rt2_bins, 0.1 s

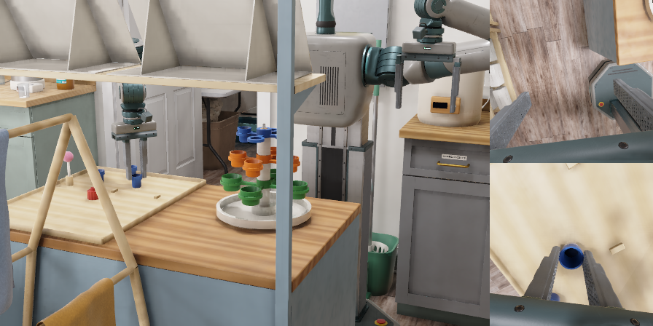R 534 -443 46, 0 0 -100, 80 -60 0, 36. L 427 400 304, 0 0 -100, 0 -100 0, 128. Base. Camera 2226 708 618, -88 -41 -26, -42 91 0

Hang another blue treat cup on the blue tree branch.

0 128 130 134 128 128 128 255 128 128 128 128 128 128 0 128 128 128
